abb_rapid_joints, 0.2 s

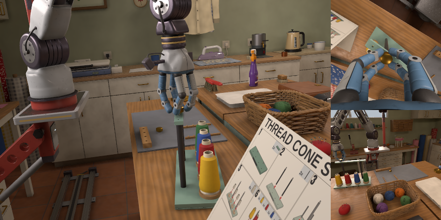R joints 44 32 103 0 44 -163, 615 -386 249, 0 0 -100, -48 88 0, 10, tips 18 -12 147, 18 14 147, -18 12 147, -18 -12 146. Torso joints 523. Base. Camera 500 -1141 458, 10 96 -27, 99 -13 -8
MoveAbsJ [44.0,32.5,102.9,0.1,44.3,-162.8], vmax, fine, tool0;
g_MoveTo 9.8;
Set_thumb [18.2,-12.0,147.3];
Set_index [18.4,13.8,147.0];
Set_middle [-18.4,12.4,146.9];
Set_ring [-18.4,-11.8,146.5];
Set_torso [523.4];
Set_base [0.0,0.0,0.0];

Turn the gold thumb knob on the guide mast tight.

MoveAbsJ [44.0,32.4,102.9,0.0,44.3,-154.8], vmax, fine, tool0;
g_MoveTo 0.0;
Set_thumb [18.1,-5.0,144.3];
Set_index [18.4,7.2,143.6];
Set_middle [-18.4,4.7,144.0];
Set_ring [-18.4,-4.8,143.5];
